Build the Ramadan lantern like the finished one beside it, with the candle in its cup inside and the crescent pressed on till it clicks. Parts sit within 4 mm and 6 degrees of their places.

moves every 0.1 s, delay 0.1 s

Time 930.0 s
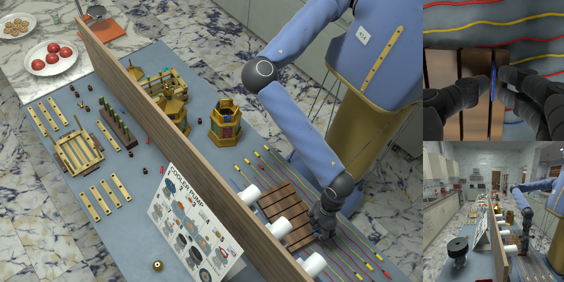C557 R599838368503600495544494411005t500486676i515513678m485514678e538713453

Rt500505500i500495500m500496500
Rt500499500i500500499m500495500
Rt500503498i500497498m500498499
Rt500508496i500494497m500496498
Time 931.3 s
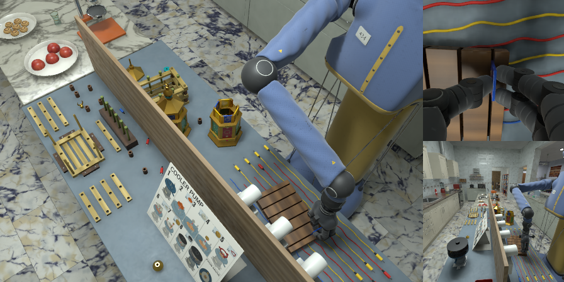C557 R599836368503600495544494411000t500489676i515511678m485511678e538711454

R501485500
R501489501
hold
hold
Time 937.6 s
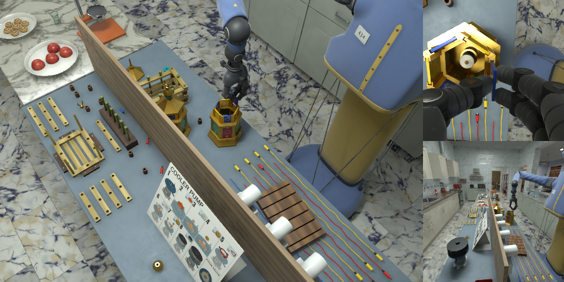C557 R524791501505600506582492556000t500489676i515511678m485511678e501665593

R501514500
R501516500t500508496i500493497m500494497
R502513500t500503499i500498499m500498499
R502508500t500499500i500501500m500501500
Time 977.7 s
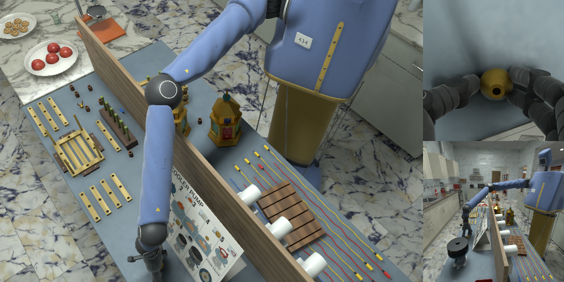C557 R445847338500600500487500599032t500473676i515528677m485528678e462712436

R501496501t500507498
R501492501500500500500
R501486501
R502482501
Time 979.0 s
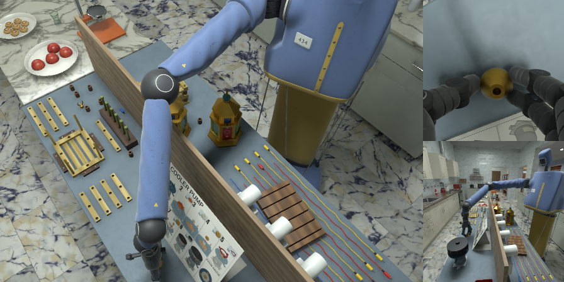C557 R444840338500600500487500599032t500473676i515528678m485527678e460707438

R501483501
R501471501
R501462501
R501453501
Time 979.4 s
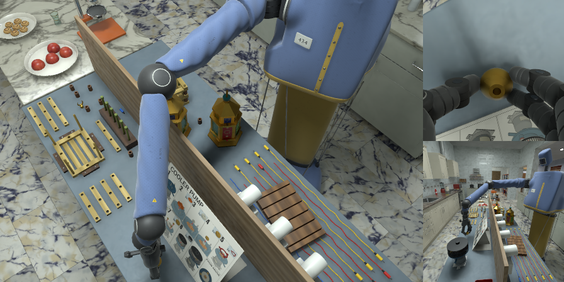C557 R444830339500600500487500599032t500473676i515528678m485527678e457700440

R502448500
R502450500
R501459501
R501471501
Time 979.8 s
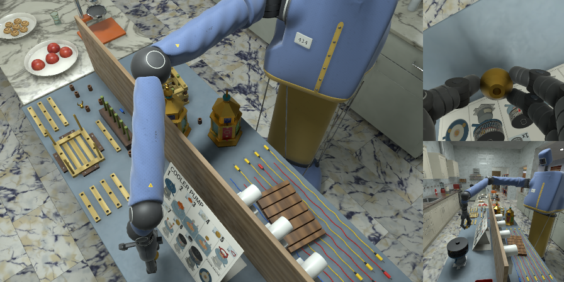C557 R445809339500600499487501599032t500473676i515528678m485527678e454688443

R501482500
R502491500
hold
hold
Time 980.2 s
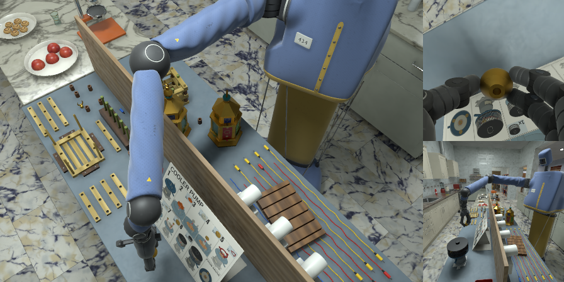C557 R445805338500600500487500599032t500473676i515528678m485527678e455685443

hold
B499498500
B496492497
B492485493
B488477490
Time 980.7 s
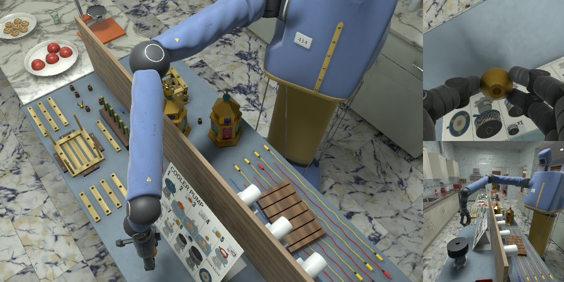C557 R442805341500600500487500599032t500473676i515528678m485527678e451685448

B483470487
B479463484
B477458482
B475454480
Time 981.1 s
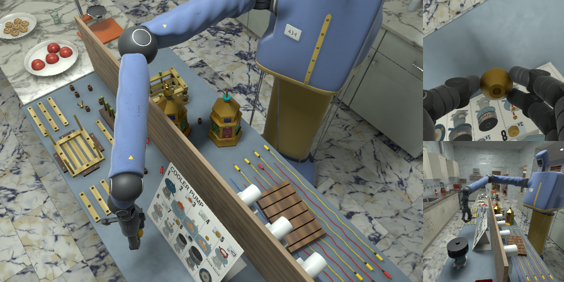C557 R425805363500600500492500600032t500473676i515528678m485527678e438685471

B472451478
B471450478
B472450478
B473451478
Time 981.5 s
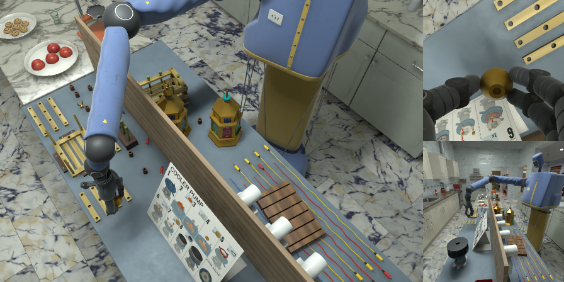C557 R405805391500600500497500600032t500473676i515528678m485527678e426685495

Rm500493498 B474453479
B476458481
B479463483
B483469486
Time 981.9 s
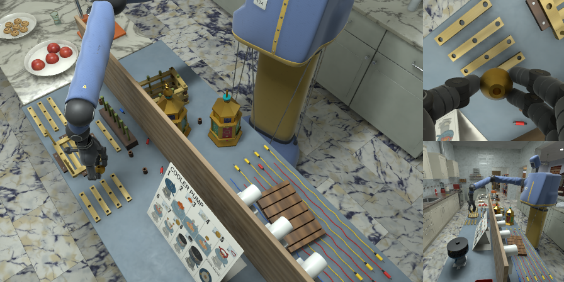C557 R385805424500600500503500600032t500473676i515528678m485527678e413685525

B487476490
B491484493
B496492496
hold
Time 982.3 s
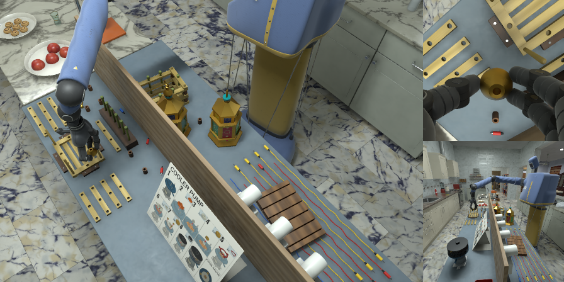C557 R375805443500600500507500600032t500473676i515528678m485527678e406685543

hold
hold
hold
R502489503
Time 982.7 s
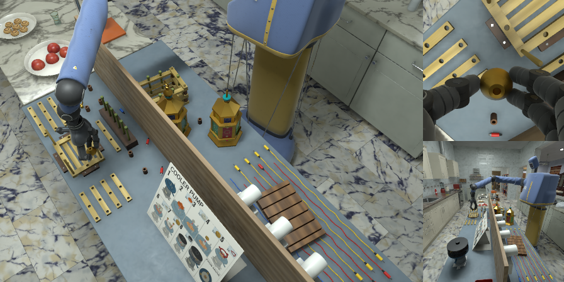C557 R375805443500600500507500600032t500473676i515528678m485527678e405685544

R505480502
R514470504
R525463508
R536458513
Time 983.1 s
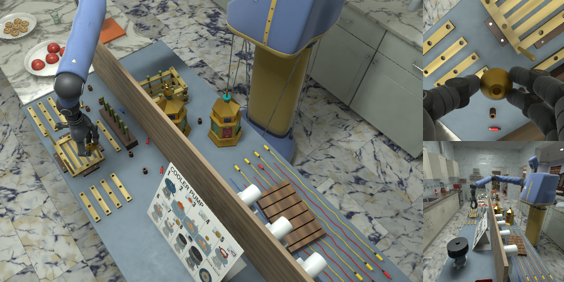C557 R378796444500600500507500600032t500473676i515528678m485527678e403677548

R543457516
R546457517
R547457517
R546457517e500476512
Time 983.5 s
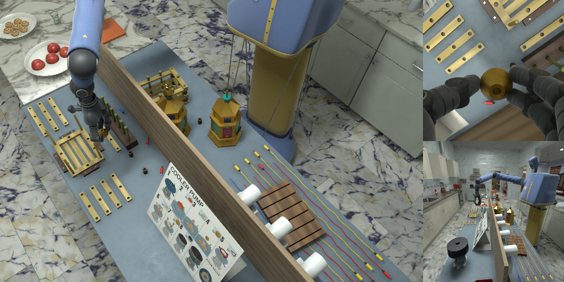C557 R396778451499600499507501600032t500473676i515528678m485527678e400665558

R547457516e502475510
R547458517e503477509
R548459517e505475508
R548461518e510466506
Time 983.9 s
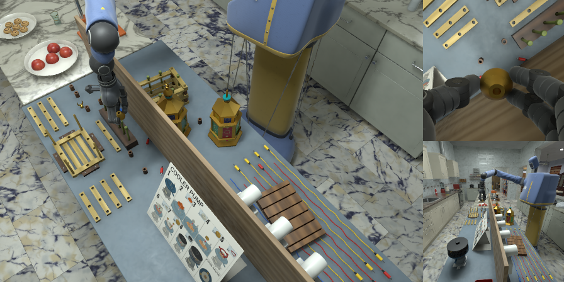C557 R416760458499600499507501600032t500473676i515528678m485527678e401653565

R550464518e512465505
R554474519e517460504
R558485521502500499500e521459501
R561493522e515473499
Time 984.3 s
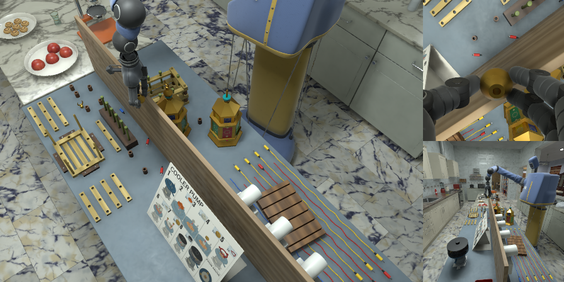C557 R437748466498600499507501600032t500473676i515528678m485527678e409635567

R562500522e507491496
R561505522e504499493
R561506523e505502489
R561506523e506502486
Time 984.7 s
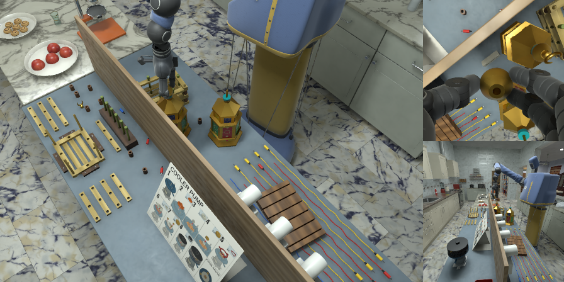C557 R463749475498600500507500600032t500473676i515528678m485527678e412632564

R562506523e509502482
R563506522e511502479
R563507522e513503476
R562508523502500498500e516503473
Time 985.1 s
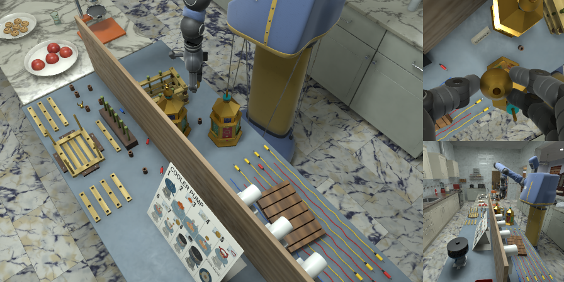C557 R488752485498600500507500600032t500473676i515528678m485527678e418631554

R560509522e518504471
R551515519e516509471
R539522514
R523523508
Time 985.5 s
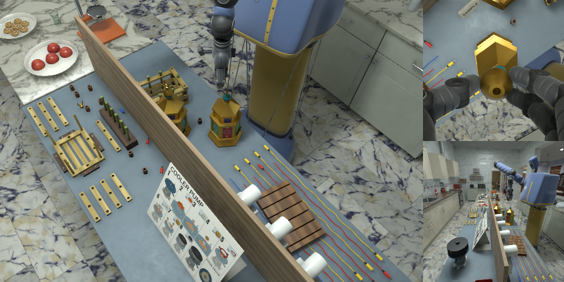C557 R509756492499600501507499600032t500473676i515528678m485527678e425631545

R509519503
R502510501
R502502501500500500500
hold
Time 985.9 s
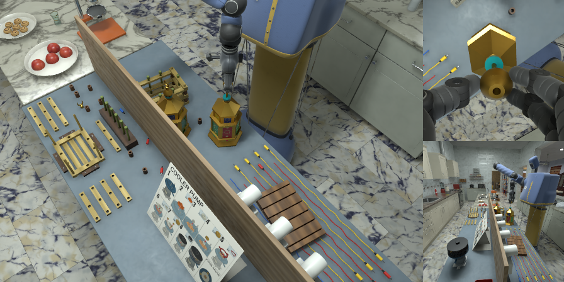C557 R514764494500600502507498600032t500473676i515528678m485527678e426637538

R503499500
hold
hold
hold
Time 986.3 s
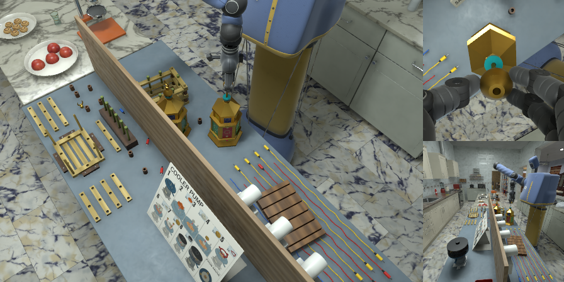C557 R515764494499600502507498600032t500473676i515528678m485527678e427637538

R501500500
hold
hold
hold
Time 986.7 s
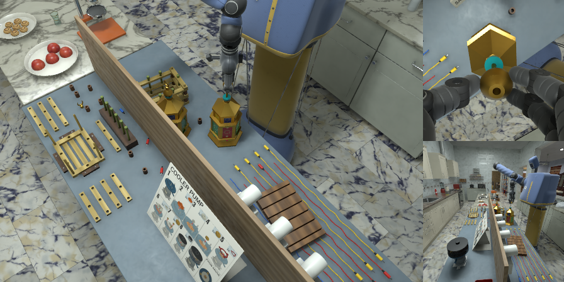C557 R515765494500600502507498600032t500473676i515528678m485527678e426637538

R501502499499500500500
R500505499
R500507499
R501508500
R502507500
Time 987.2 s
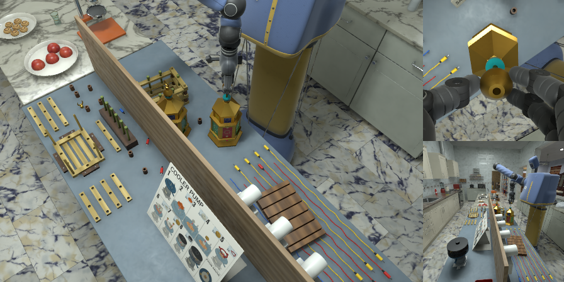C557 R514767494500600501507499600032t500473676i515528678m485527678e426640537

R502504500
R502503500499500500500
R502503501
R501504501
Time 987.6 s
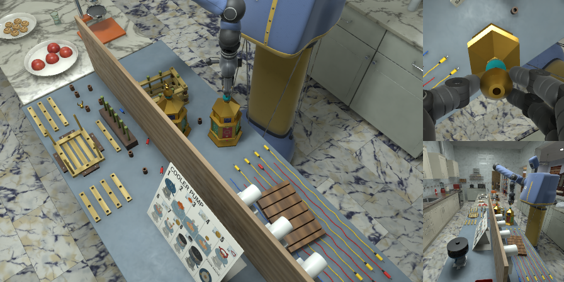C557 R514770493500600500507500600032t500473676i515528678m485527678e425642536

R501503500
hold
R502500500
hold
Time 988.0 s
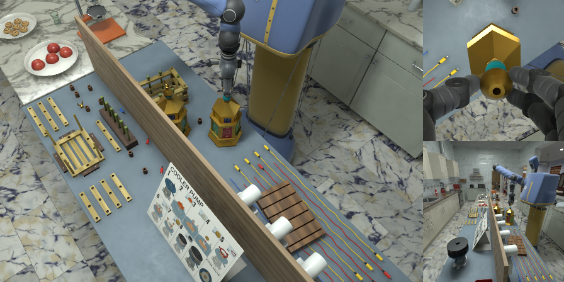C557 R514771494500600500507500600032t500473676i515528678m485527678e425642536

hold
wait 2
R501503500
R501508500e500505498
R502514500
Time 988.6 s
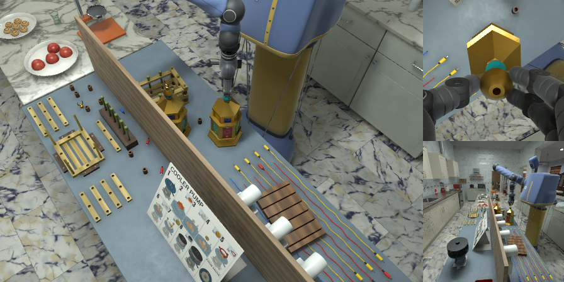C557 R514773494500600500507500600032t500473676i515528678m485527678e425643535

R502516500
R502514500
R502510501500500501500t500505499i500496500m500495499
Rt500502500i500499500m500498500
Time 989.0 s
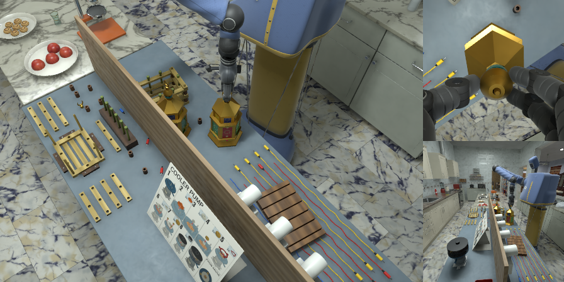C557 R514779493500600500507500600032t500473676i515528678m485527678e425647533

R502500501t500499500i500501500m500501500
Rt500498500i500502500m500502500
Rt500497500i500504500m500503500
Rt500496500i500505500m500504500
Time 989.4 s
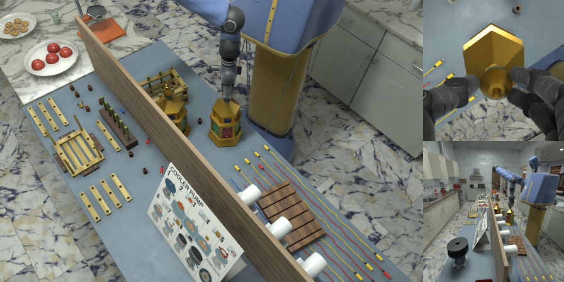C557 R514780494499600500507500600035t500471677i515529678m485529678e426648531

Rt500495500i500503500m500504500
hold
hold
Rt500499500i500501500
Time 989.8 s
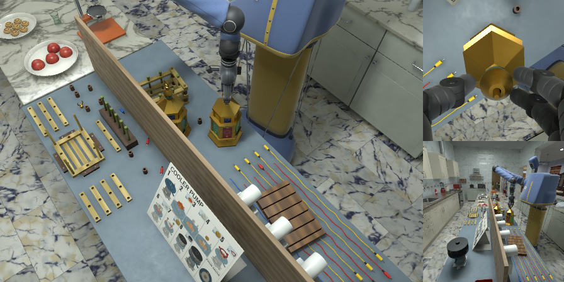C557 R514780494499600500507500600044t500466677i515533678m485533678e426648531

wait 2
R501491500
R501483500
R502476500
R502473500t500504500i500496500m500495500e499483512
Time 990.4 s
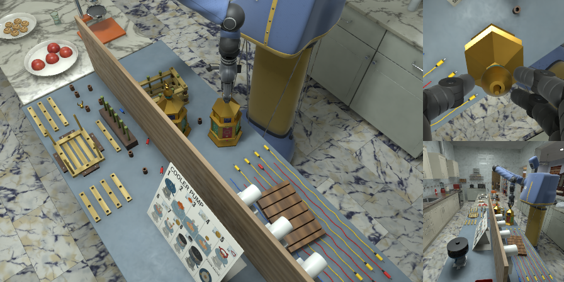C557 R514776494499600500507500600046t500465677i515534678m485533678e426646533

R499471500t500512500i500488500m500488500e498480516
R494470501t500512500i500488500m500488500e493481521
R476473506500499500500t500501500i500499500m500499500e480485534
R458479511500497500500t500504499i500497499m500496499e467491548
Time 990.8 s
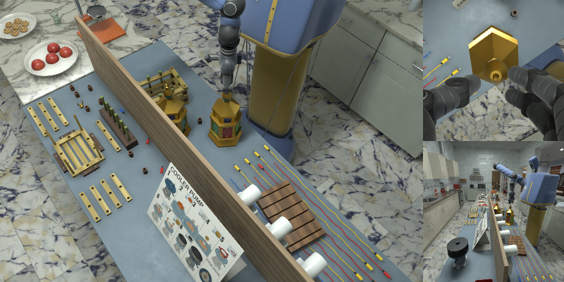C557 R512764494499600500507500600027t500475677i515525678m485524678e425637540

R445484514499496500500t500504500i500496500m500496500e462496558
R441487515498494500500t500503499i500497499m500497499e462500562
R440488514497493500500t500504499i500496499m500496499e465502564
R440489514497493501500t500501500i500500501m500499500e468505565
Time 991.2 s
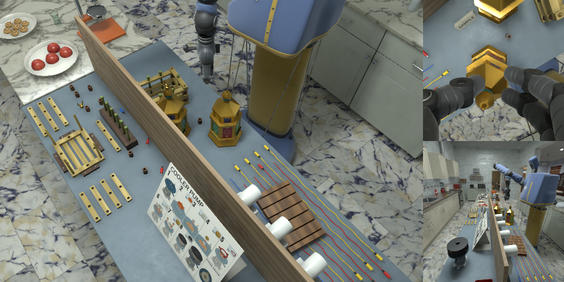C557 R487756501500600497499503600020t500478676i515521677m485520678e407634571

R441489515498492501500t500503500i500498500m500498500e471508566
R441488515497492501500t500505499i500496499m500496499e475511567
R440490514497492500500t500500501i500499500m500500501e478513566
R438492515497491500500t500498501i500500501m500501501e481516564
